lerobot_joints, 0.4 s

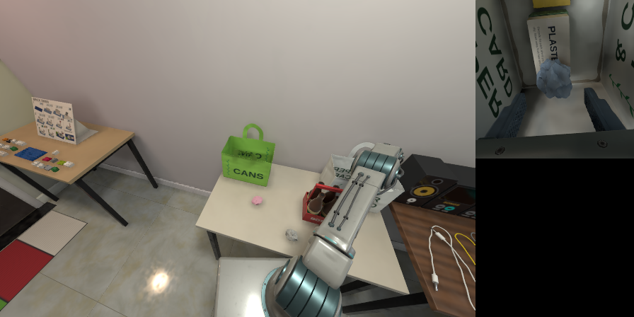R joints 40 67 -15 50 4 57 58, 524 -547 836, -6 -20 -98, 96 -28 0, 69. Torso joints 512. Base. Head 1 44. Camera 6 151 1528, 72 1 -69, 2 -100 0
{"j1.pos": 40.4, "j2.pos": 67.2, "j3.pos": -15.2, "j4.pos": 50.5, "j5.pos": 4.3, "j6.pos": 57.2, "j7.pos": 58.2, "grip.pos": 63, "t1.pos": 512.0, "forward.pos": 0.0, "left.pos": 0.0, "turn_left.pos": 0.0, "pan.pos": 0.9, "tilt.pos": 43.9}

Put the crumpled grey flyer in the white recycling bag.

{"j1.pos": 40.0, "j2.pos": 58.4, "j3.pos": -15.3, "j4.pos": 51.4, "j5.pos": 4.1, "j6.pos": 65.4, "j7.pos": 56.0, "grip.pos": 63, "t1.pos": 512.0, "forward.pos": 0.0, "left.pos": 0.0, "turn_left.pos": 0.0, "pan.pos": 0.9, "tilt.pos": 43.9}
